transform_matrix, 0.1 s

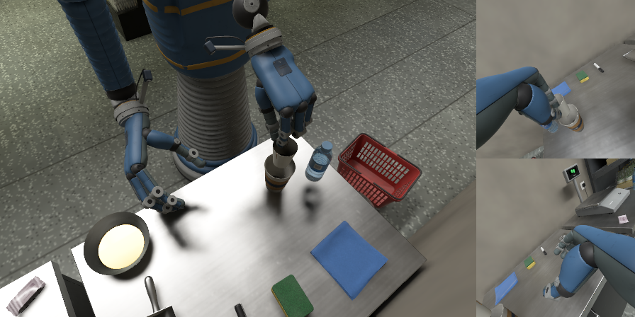R 647 -454 138, 71 49 -50, 57 -82 0, 105, tips 27 9 198, 37 140 200, 7 140 199, -22 141 194. L 703 -197 206, 19 0 -98, -98 1 -19, 0, tips 26 -62 198, 30 -88 200, 11 -70 116, -19 -65 103. Camera 1017 -562 797, -45 33 -83, 57 82 2
right matrix: 0.411 0.566 0.715 0.647 0.278 -0.825 0.492 -0.454 0.868 -0.004 -0.497 0.138; gripper: 0.105; thumb: 0.027 0.009 0.198; index: 0.037 0.140 0.200; middle: 0.007 0.140 0.199; ring: -0.022 0.141 0.194
left matrix: -0.012 -0.981 0.195 0.703 -1.000 0.012 -0.002 -0.197 0.000 -0.195 -0.981 0.206; gripper: 0.000; thumb: 0.026 -0.062 0.198; index: 0.030 -0.088 0.200; middle: 0.011 -0.070 0.116; ring: -0.019 -0.065 0.103

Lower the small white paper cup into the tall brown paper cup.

right matrix: 0.411 0.565 0.715 0.647 0.278 -0.825 0.492 -0.454 0.868 -0.004 -0.496 0.138
left matrix: -0.012 -0.981 0.193 0.703 -1.000 0.012 -0.002 -0.198 -0.001 -0.193 -0.981 0.206; thumb: 0.027 -0.063 0.198; index: 0.030 -0.086 0.200
